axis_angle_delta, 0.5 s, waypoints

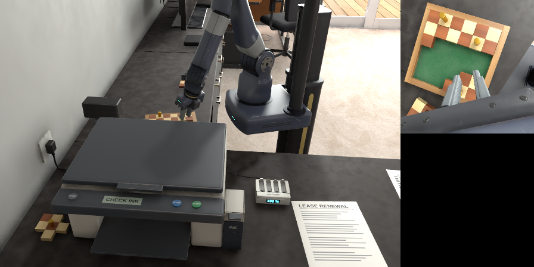R 372 40 88, 16 -30 -94, -87 -49 1, 25. Base. Camera 614 1339 855, -19 -82 -54, -97 23 0

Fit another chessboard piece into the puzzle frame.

position: 6.0 11.4 -0.1; rotation: 0.00 0.00 1.00 35.8; gripper: 4.0
